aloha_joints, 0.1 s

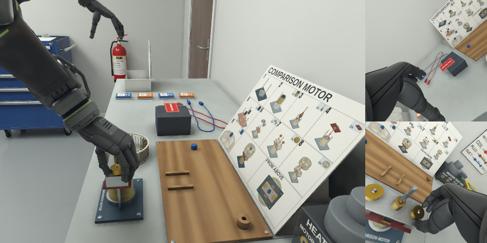R joints 127 29 -133 133 62 -68 122, 442 -119 969, 0 0 -100, 97 -25 0, 26, tips 12 17 105, 17 57 105, 3 54 103, -10 61 102, -23 63 91. L joints 43 115 -20 118 107 -67 19, 381 419 1170, 0 0 -100, -100 0 0, 81, tips 13 10 103, 18 -89 104, 3 -90 105, -11 -90 102, -24 -88 86. Torso joints 703. Base. Camera 487 -561 1266, 16 90 -40, 99 -16 4
[0.749, 2.005, -0.353, 2.056, 1.868, -1.174, 0.326, 1.00, 0.013, 0.010, 0.103, 0.018, -0.089, 0.104, 0.003, -0.090, 0.105, -0.011, -0.090, 0.102, -0.024, -0.088, 0.086, 2.216, 0.514, -2.321, 2.314, 1.087, -1.180, 2.125, 0.32, 0.012, 0.017, 0.105, 0.017, 0.057, 0.105, 0.003, 0.054, 0.103, -0.010, 0.061, 0.102, -0.023, 0.063, 0.091, 0.703, 0.000, 0.000, 0.000]

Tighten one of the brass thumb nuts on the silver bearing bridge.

[0.744, 2.002, -0.350, 2.053, 1.866, -1.175, 0.325, 1.00, 0.013, 0.010, 0.103, 0.018, -0.089, 0.104, 0.003, -0.090, 0.105, -0.011, -0.090, 0.102, -0.024, -0.088, 0.086, 2.187, 0.460, -2.290, 2.246, 1.114, -1.179, 2.115, 0.37, 0.012, 0.017, 0.105, 0.017, 0.060, 0.105, 0.004, 0.060, 0.105, -0.011, 0.061, 0.102, -0.023, 0.063, 0.091, 0.703, 0.000, 0.000, 0.000]
